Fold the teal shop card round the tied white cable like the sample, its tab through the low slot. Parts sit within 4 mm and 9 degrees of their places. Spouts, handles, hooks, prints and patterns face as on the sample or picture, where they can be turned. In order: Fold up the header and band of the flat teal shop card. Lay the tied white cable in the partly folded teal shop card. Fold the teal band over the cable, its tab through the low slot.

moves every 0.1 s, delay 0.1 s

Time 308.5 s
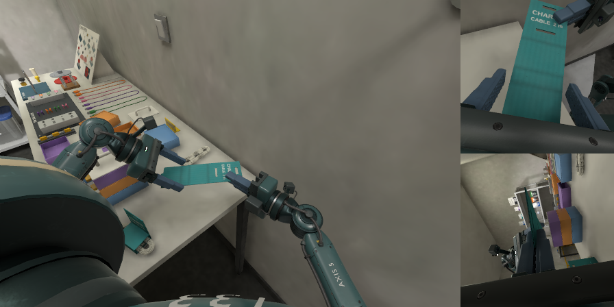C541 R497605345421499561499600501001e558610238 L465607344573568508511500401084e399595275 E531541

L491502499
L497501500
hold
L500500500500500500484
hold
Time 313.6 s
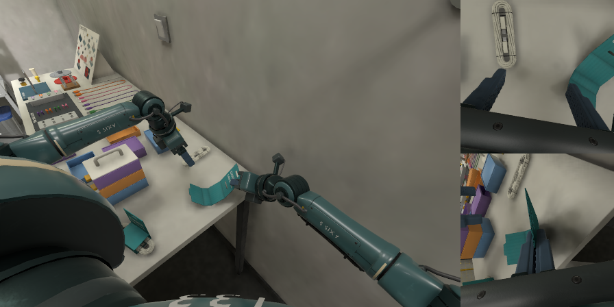C541 R501629356441555558576562519001e574588261 L463621380527593524558504419084e399568310 E531541

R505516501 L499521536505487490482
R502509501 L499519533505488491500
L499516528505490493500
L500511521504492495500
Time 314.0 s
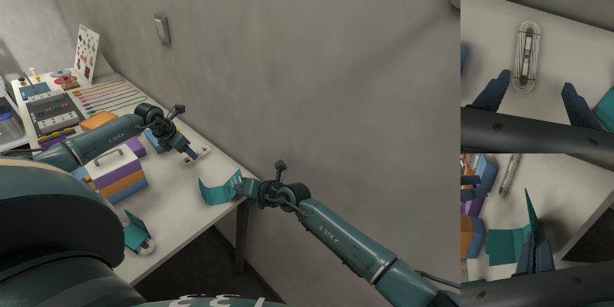C541 R502633356441556558576562519001e573589261 L462630395533587536572501431066e405576311 E531541

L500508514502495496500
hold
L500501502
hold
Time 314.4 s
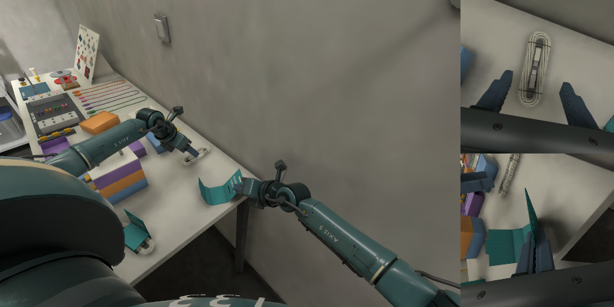C541 R502633356441556558576562519001e573589261 L462631397535586538575500433066e406578311 E531541

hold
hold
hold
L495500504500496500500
